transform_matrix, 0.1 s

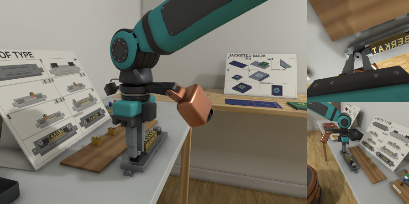R 549 -148 43, 0 0 -100, -6 -100 0, 23. Camera 330 274 262, 38 -90 -22, -92 -39 1
matrix: 0.998 -0.064 -0.003 0.549 -0.064 -0.998 -0.003 -0.148 -0.003 0.003 -1.000 0.043; gripper: 0.023

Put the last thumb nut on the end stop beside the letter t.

matrix: 0.998 -0.064 0.004 0.550 -0.064 -0.998 0.000 -0.147 0.004 -0.001 -1.000 0.043; gripper: 0.038
